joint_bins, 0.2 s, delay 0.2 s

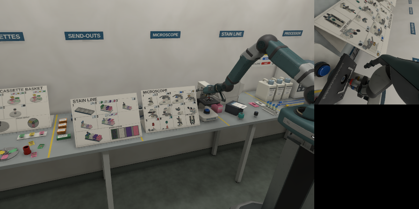R joints 81 55 97 -35 -67, 149 -686 212, -45 -69 -57, 84 -55 0, 79, tips 16 18 123, 27 94 128, 4 130 119. Torso joints 756. Base. Camera 1005 529 796, -31 -85 -43, -94 33 3

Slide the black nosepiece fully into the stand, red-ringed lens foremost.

127 125 135 124 128 201 128 128 128 128 128 128 128 128 128 128 128 128 128
